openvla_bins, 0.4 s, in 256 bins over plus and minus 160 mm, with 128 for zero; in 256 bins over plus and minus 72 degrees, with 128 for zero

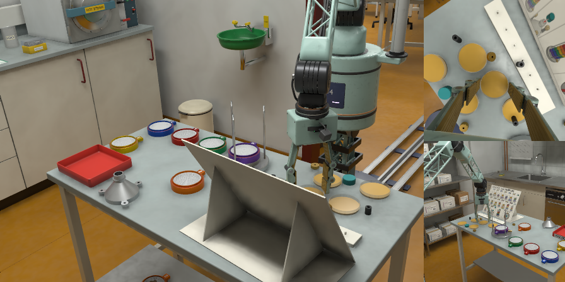R 287 137 1329, 7 90 43, -98 13 -13, 86. Base. Camera 756, -6 -90 -44

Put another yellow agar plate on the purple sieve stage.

114 80 121 129 133 130 118 128 128 128
